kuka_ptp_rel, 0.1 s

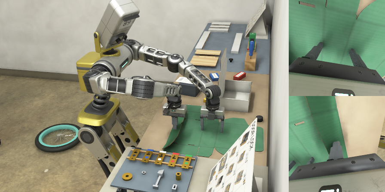R joints 100 24 -118 108 -88 64 -9, 386 -73 42, 0 0 -100, -100 0 0, 0. L joints 83 -9 -108 33 -79 75 -49, 561 -10 15, 0 0 -100, 100 0 0, 86. Torso joints 379. Base. Camera 762 -1519 989, -31 84 -46, 95 31 -6

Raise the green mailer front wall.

R: PTP_REL {A1 1.40, A2 0.83, A3 0.57, A4 3.22, A5 0.21, A6 0.74, A7 2.13}
L: PTP_REL {A1 0.03, A2 0.04, A3 0.00, A4 0.11, A5 -0.01, A6 -0.01, A7 0.06}
L: GRIP(88.0)
